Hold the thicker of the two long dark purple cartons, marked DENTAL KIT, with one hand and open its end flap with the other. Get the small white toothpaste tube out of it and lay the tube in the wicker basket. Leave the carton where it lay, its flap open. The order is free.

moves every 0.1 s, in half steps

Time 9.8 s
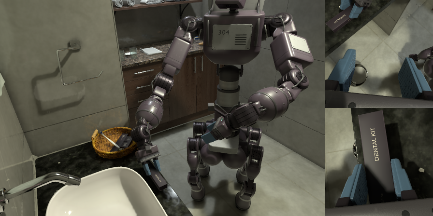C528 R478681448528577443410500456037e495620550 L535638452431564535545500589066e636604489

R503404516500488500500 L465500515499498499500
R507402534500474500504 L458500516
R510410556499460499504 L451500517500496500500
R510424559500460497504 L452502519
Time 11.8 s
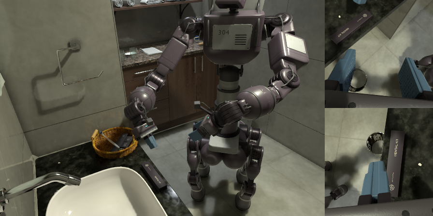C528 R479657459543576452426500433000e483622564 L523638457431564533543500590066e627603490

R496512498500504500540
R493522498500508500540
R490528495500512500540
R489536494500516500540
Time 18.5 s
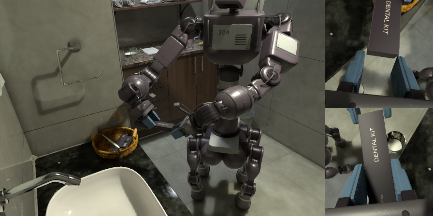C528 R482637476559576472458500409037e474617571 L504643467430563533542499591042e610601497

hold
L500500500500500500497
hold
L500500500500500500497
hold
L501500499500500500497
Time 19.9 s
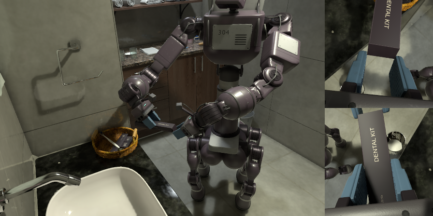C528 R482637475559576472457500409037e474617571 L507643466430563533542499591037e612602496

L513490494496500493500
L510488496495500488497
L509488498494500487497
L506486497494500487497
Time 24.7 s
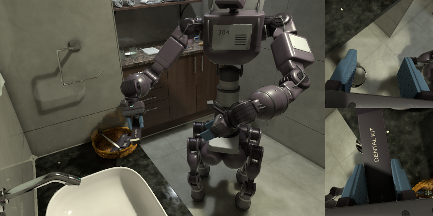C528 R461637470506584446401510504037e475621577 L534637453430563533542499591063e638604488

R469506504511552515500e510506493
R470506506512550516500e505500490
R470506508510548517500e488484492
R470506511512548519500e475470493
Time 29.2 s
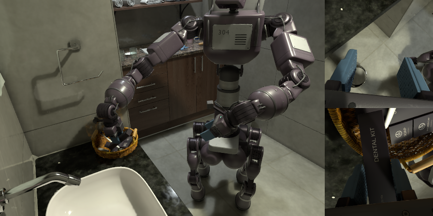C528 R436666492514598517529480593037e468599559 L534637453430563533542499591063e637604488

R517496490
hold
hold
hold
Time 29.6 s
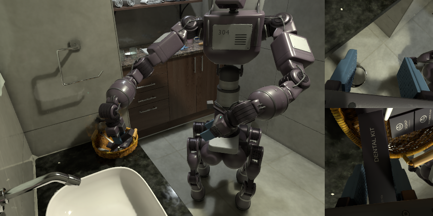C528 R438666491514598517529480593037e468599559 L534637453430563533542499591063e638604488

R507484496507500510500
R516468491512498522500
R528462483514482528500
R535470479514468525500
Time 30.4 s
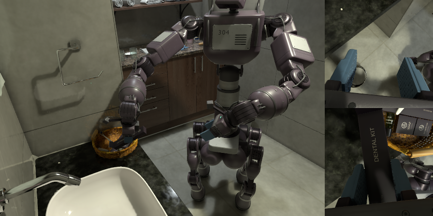C528 R450660483485595526488472595037e469597555 L534637453430563533542499591063e638604488

R534516480496446493500
R529514482493448490500
R530516486489450485500
R530516489485450484500
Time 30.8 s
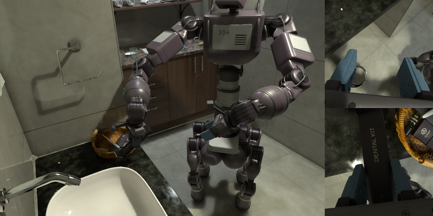C528 R457663479485598513450481584037e469599557 L534637453430563533542499591063e638604488

R532514490483452481500
R531514493481454479500
R531514496480456478500
R531516499479456473500
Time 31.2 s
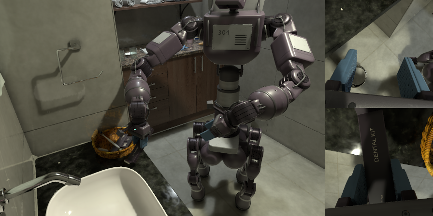C528 R464666478499600495422502563037e466601564 L534637453430563533542499591063e638604488

R528514499477458472500
R528512499477458475500
R530512494474458478500
R530514489473456479500
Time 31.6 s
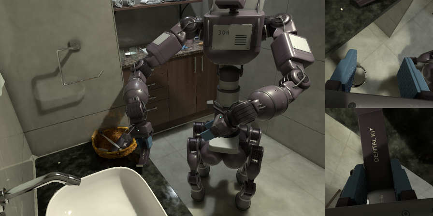C528 R470668477521596479409527532037e465605570 L534637453430563533542499591063e638604488

R528516483472456485500
R527518476471456489500
R523518463468456497500
R519520453464460505500
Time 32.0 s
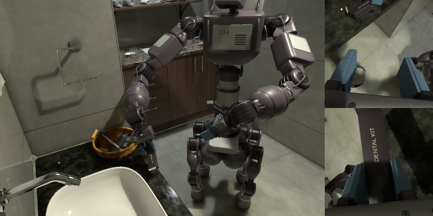C528 R475672470535588467406534493037e469610569 L534637453430563533542499591063e638604488

R516520440461464514500
R510522431461468519500
R508522425461472525500
R506526427462474526500
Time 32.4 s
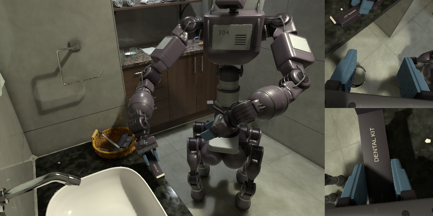C528 R477677455531581450408514464037e477613560 L534637453430563533542499591063e638604488

R504538442468480521500
R503552462480488513500
R502550482491494508500
R499536493
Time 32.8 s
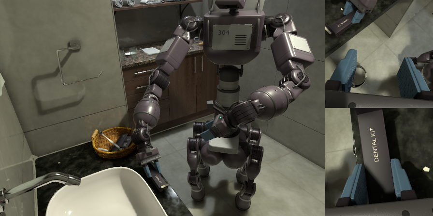C528 R478687448529577442410500456037e489615549 L534637453430563533542499591063e638604488

R497518500
hold
hold
R500500500500500500529
hold
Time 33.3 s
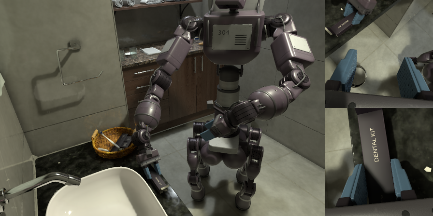C528 R478689448528577442410500456037e492614547 L534637453430563533542499591063e638604488

hold
hold
hold
hold
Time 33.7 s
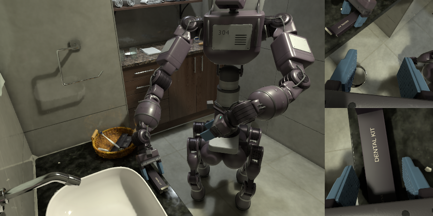C528 R478689448529577442410500456066e492614547 L534637453430563533542499591063e638604488

R499496501
R497482506
R494464514
R495446524e443508565
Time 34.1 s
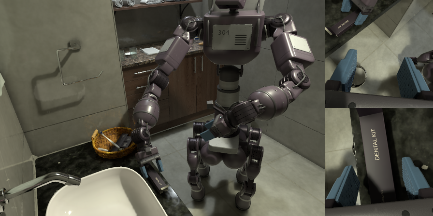C528 R477685449528577442410500456066e486615552 L534637453430563533542499591063e638604488

R497432532e437502573
R501426543e434492576
R508426550
R512430554
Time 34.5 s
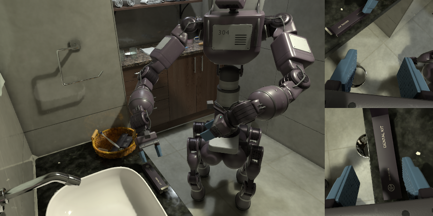C528 R477669458528577442410500456066e472614569 L534636453430563533542499591063e638604488

R513434550
R509446540
R506458527
R502478514
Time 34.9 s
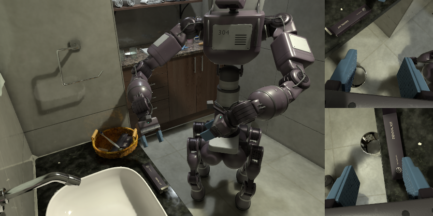C528 R479657467528577442410499456066e464610579 L534637453430563533542499591063e638604488

hold
R500500500
R500500500500502500500
hold
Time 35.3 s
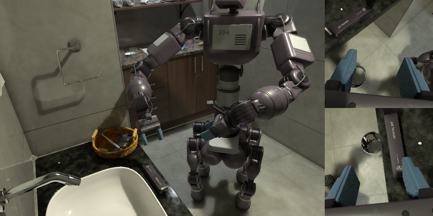C528 R479656468528577442410500456066e463610580 L534637453430563533542499591063e638604488

hold
hold
hold
hold
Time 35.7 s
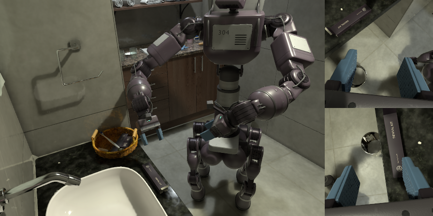C528 R479656468528577442410500456066e463610580 L534637453430563533542499591063e638604488

hold
hold
hold
hold
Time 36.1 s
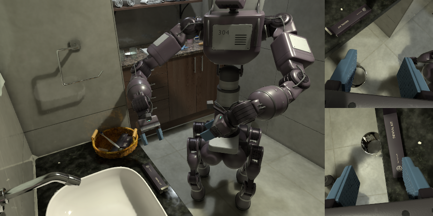C528 R479656468528577442410500456066e463610580 L534637453430563533542499591063e638604488

done
